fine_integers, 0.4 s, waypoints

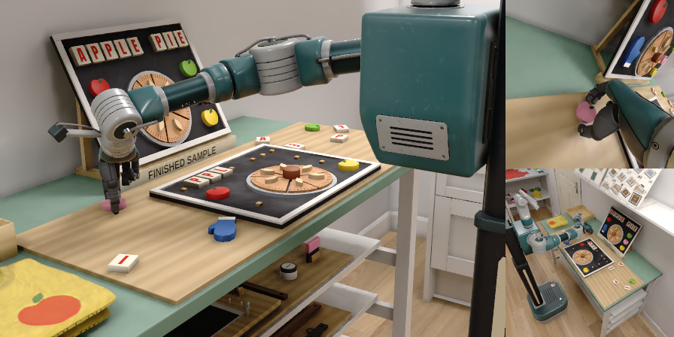R 630 120 24, 1 -1 -100, 76 -65 2, 53, tips 15 13 124, 24 81 126, 7 81 125, -10 40 66, -21 39 60. Base. Camera -315 965 480, 56 -77 -30, -81 -58 -2
63046,12047,2372,28375,13114,88,5257,1461,1307,12418,2413,8053,12571,653,8074,12505,-951,4024,6574,-2089,3886,5960,0,0,0

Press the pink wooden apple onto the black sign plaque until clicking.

63005,12111,2402,28301,13071,69,3973,1535,1940,12420,2411,7331,12491,650,7295,12505,-956,4034,6516,-2065,3890,5972,2,13,-1
